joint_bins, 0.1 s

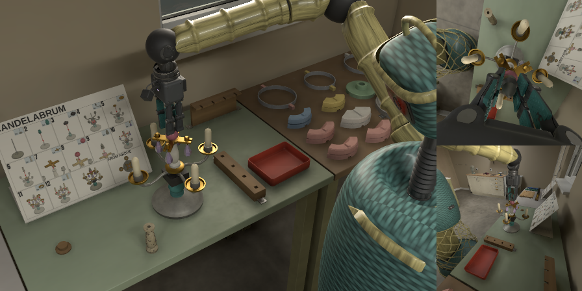R joints 125 20 68 94 -57 -81 -13, 714 50 293, -1 -1 -100, 98 -20 -1, 27. Torso joints 518. Camera -168 734 1062, 57 -56 -61, -71 -71 -1

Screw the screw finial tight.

134 126 120 128 134 133 165 49 128
